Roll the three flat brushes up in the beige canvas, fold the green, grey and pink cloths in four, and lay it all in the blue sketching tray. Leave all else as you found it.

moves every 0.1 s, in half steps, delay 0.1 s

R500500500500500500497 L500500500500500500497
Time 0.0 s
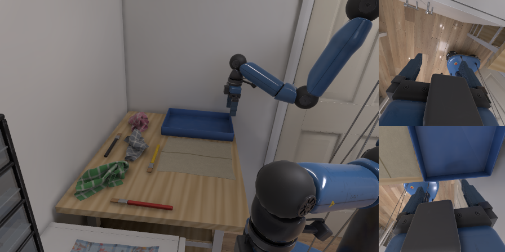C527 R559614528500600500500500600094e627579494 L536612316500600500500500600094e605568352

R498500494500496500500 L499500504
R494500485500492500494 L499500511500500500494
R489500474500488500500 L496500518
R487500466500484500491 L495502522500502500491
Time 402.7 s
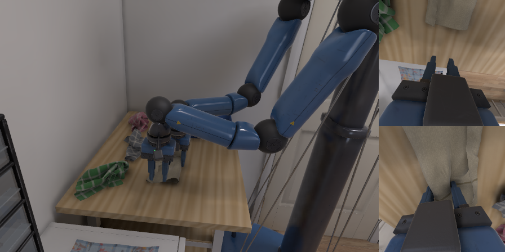C527 R497645457500600500401500516044e568580494 L485625409500600500599500489030e563580405

R502500499500500500495
hold
hold
R500500500500500500495
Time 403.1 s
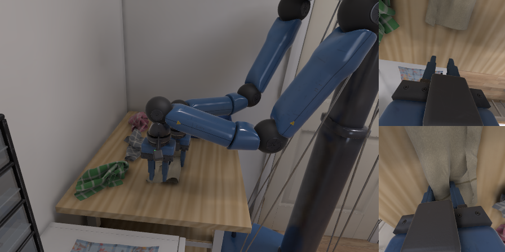C527 R497645457500600500401500516039e568580494 L485625409500600500599500489030e563580405

hold
R500500500500500500495
hold
R500500500500500500495
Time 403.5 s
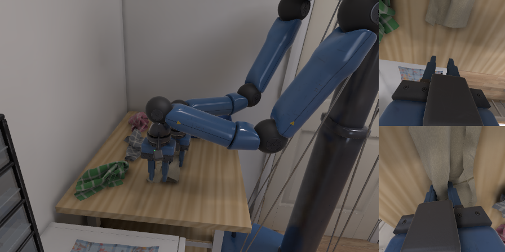C527 R497645457500600500401500516030e568580494 L485625409500600500599500489030e563580405

hold
hold
hold
R502502501500500500495
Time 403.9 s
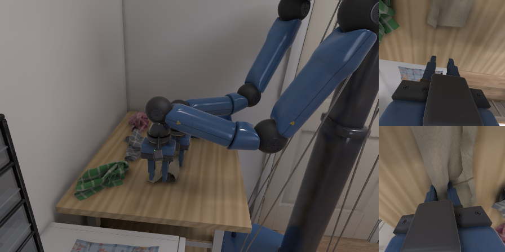C527 R497644457500600500401500516028e568580494 L485625409500600500599500489030e563580405

hold
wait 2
R500502500500502500495
hold
R500502500500500500504
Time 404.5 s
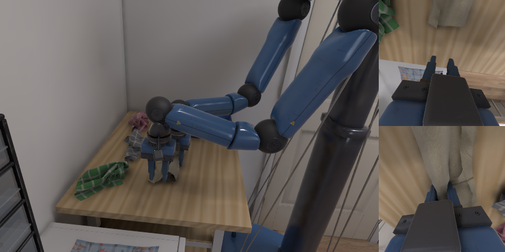C527 R497644457500600500401500516027e568580494 L485625409500600500599500490030e563580405

hold
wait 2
R500498500
R500496500
R500492500
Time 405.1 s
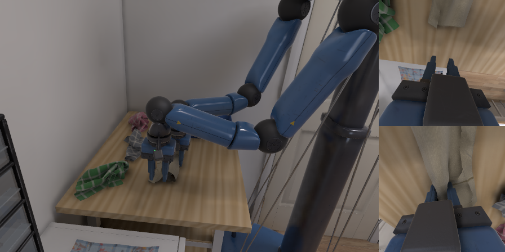C527 R497644457500600500401500516027e568580494 L485625409500600500599500489030e563580405

R500488500
R500486500
R500484500
R502480501
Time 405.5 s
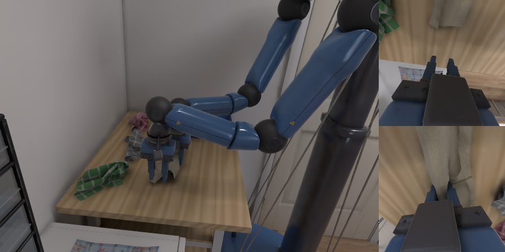C527 R497642457500600500401500516027e568580494 L484625409500600500599500489030e563580405

R504476501
R506474500501500504500
R507474502
R507478502501500504500
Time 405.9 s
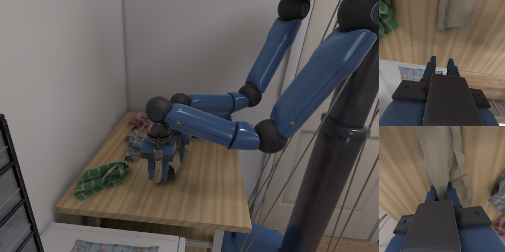C527 R498638457499600500401499516027e569581495 L484625409500600500599500489030e563580405

R506482500
hold
hold
hold
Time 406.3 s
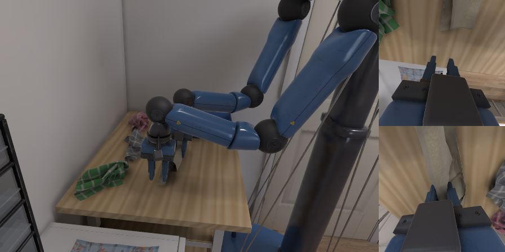C527 R499634458497600501401497516027e571582495 L485625409500600500599500489030e563580405

hold
R501498502
hold
hold
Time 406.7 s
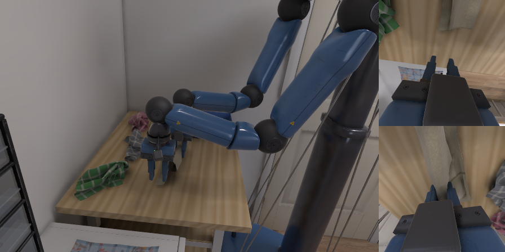C527 R499634458497600501401497516027e571582495 L484625409500600500599500489030e563580405

hold
R509492502501500504500
R518482506502498506500
R527474507500498506500
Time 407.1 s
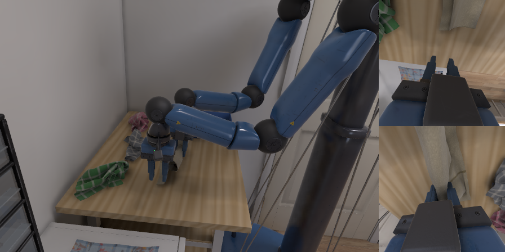C527 R500633458495600501401495516027e572582495 L484625409500600500599500489030e563580405

R534472510500498508500
R536476511502498508500
R536480511502498508500
R536484511502498506500
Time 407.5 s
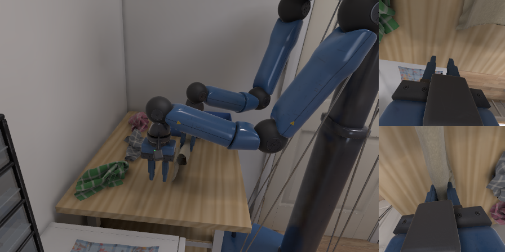C527 R507627460489599502402489514027e580585499 L485625409500600500599500489030e563580405

R534490512502498506500
R534492512
R536492511501498504500
R536494511502498506500
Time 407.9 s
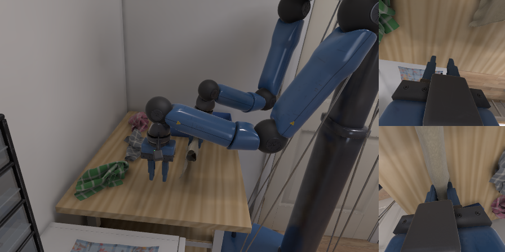C527 R515625463485599502402485513027e588587503 L484625409500600500599500489030e563580405

R536494511
R536496511499498504500
R538496511499498504500
R538498511501498504500
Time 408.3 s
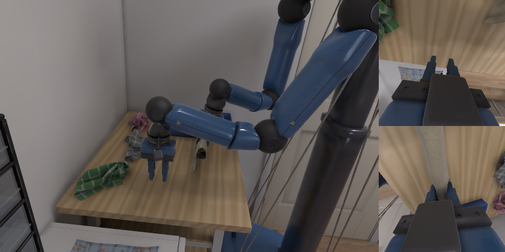C527 R523624466481598502402481511027e596588508 L485625409500600500599500489030e563580405

R540498510
R542498510501500504500
R544498509501500504500
R548500510501498504500
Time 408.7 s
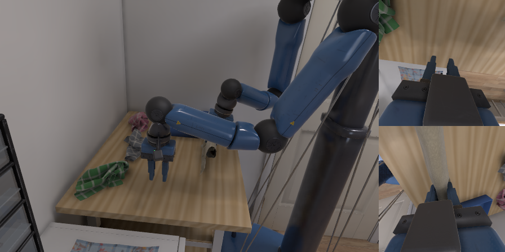C527 R532624468478598503403478511027e604588514 L484625409500600500599500489030e563580405

R550500510
R550500510499498502500
R550500510499498504500
R546500509
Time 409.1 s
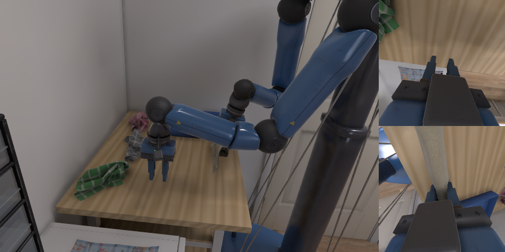C527 R543624470476597502403476509027e612587522 L485625409500600500599500489030e563580405

R539500506501498502500
R530500505501498504500
R521502503
R513512503
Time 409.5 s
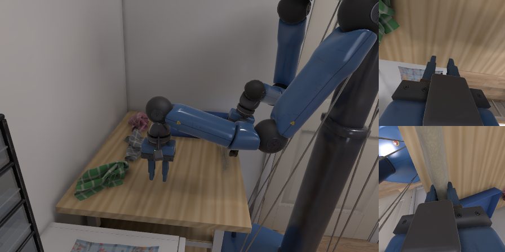C527 R551624471473596502404473508027e616585530 L485625409500600500599500489030e563580405

R509522502499500498500
R504532501499500496500
R502538499500500494500
R496540501500500492500
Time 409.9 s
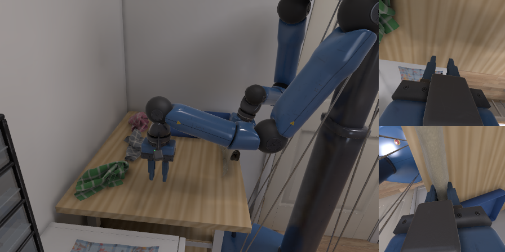C527 R552630472475597502404475508027e617584532 L485625409500600500599500489030e563580405

R488536501499498488500
R478534502498498486500
R471530501498500486500
R471526501498502486500
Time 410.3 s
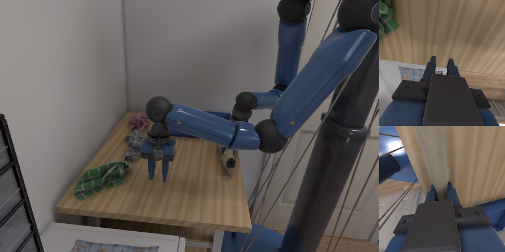C527 R549638472484599501402484508027e617585527 L485625409500600500599500489030e563580405

R474522503498500486500
R474518503498500486500
R474512503499500488500
R474508503500500492500
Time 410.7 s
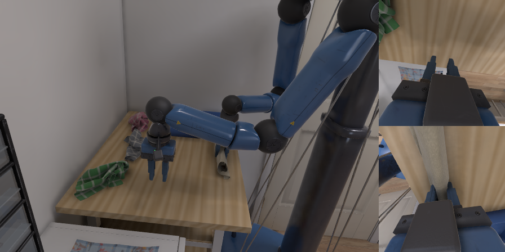C527 R543643472495600500400495508027e612587519 L485625409500600500599500490030e563580405

R476506502501500496500
R478504504501500496500
R478502504
R484502502499500498500
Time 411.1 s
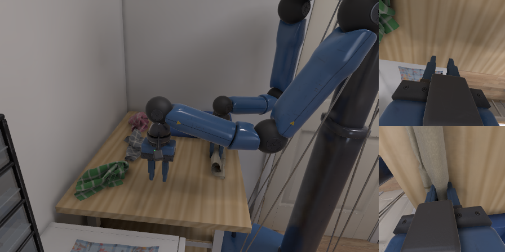C527 R537644473500600500400500508027e607588515 L485625409500600500599500489030e563580405

R489500499
R496500499
hold
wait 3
R500500500500500500508
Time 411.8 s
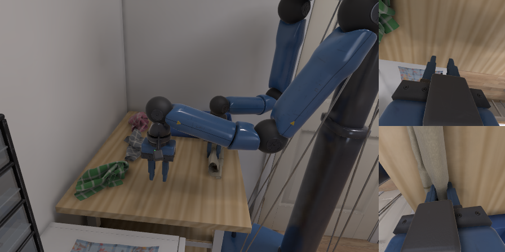C527 R535644473500600500400500508027e604588513 L485625409500600500599500489030e563580405

hold
R500500500500500500510
R500500500500500500507
hold
hold
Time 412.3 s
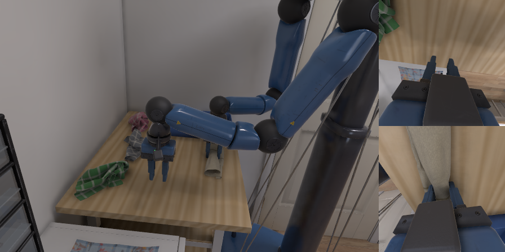C527 R535644473500600501400500508037e604588513 L484625409500600500599500489030e563580405

hold
hold
R500500500498500501509
R500498500
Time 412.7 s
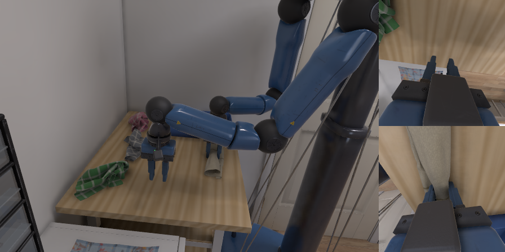C527 R535644473500600500400500508034e604588513 L485625409500600500599500489030e563580405

R500498500500500500500
hold
hold
hold
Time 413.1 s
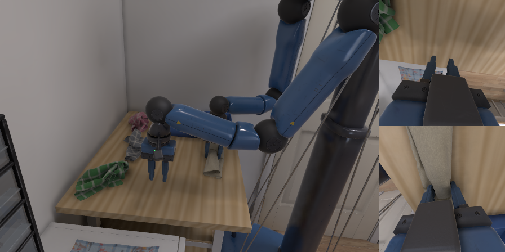C527 R535644473500600500400500508043e604588513 L485625409500600500599500489030e563580405

R502500499500500500509
hold
R500498500
hold
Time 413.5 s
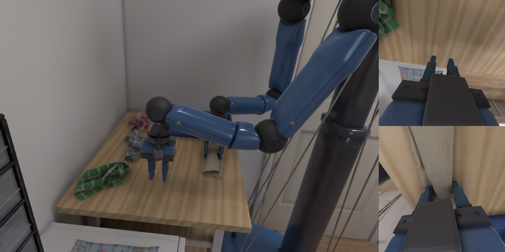C527 R535644473500600500400500508052e605588513 L485625409500600500599500489030e563580405

R500490500
R501474502
R500458500
R500446500
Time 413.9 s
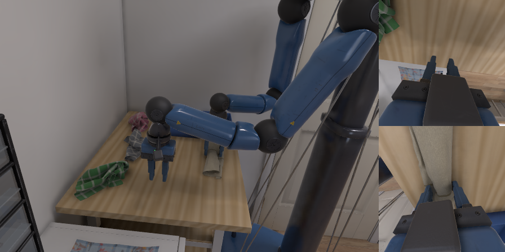C527 R535640473500600500400500508052e604588513 L484625409500600500599500489030e563580405

R493444506500500500496
R484452517501500504500
R471458530502500506492
R460462544500500508500
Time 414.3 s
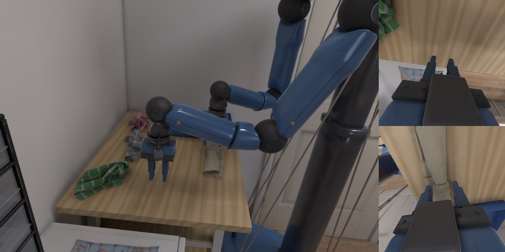C527 R533629476498600500400498508052e603588512 L485625409500600500599500489030e563580405

R454466551501500510488
R452472554503500512500
R452478552503500510500
R453484550502500508500
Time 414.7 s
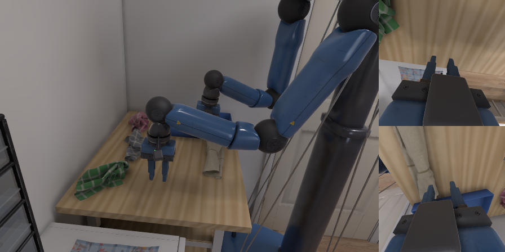C527 R523622487491600501401491508040e601588511 L485625409500600500599500489030e563580405

R453486550502500508500
R452488552502500506500
R453490550502500506497
R454490545502500506500
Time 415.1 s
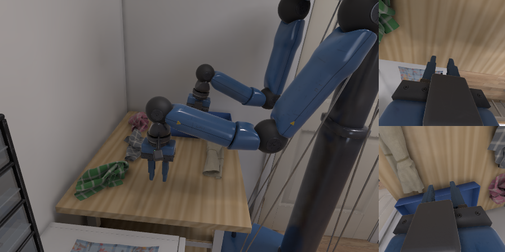C527 R512619498486599501401486508040e595588510 L485625409500600500599500490030e563580405

R464494536501500504496
R476494527501500504500
R488496516
R495498505
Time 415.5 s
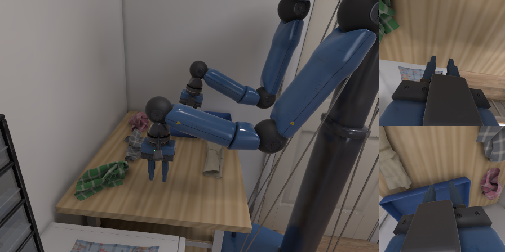C527 R505618505483599502402483508036e590587510 L484625409500600500599500489030e563580405

hold
hold
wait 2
R507502496499500498494 L511500512500500500495
R514506490499502498488 L523500523500500500490
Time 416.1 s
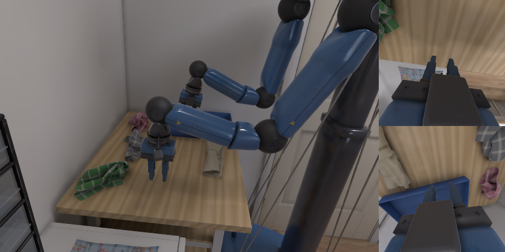C527 R504618505483599502402483508036e589587510 L485625409500600500599500489030e563580405

R520508489499502496500 L534500535
R525510485498502494484 L540500543500500500485
R529514484498502494500 L546500550
R530516482500502494495 L549502553500500500496
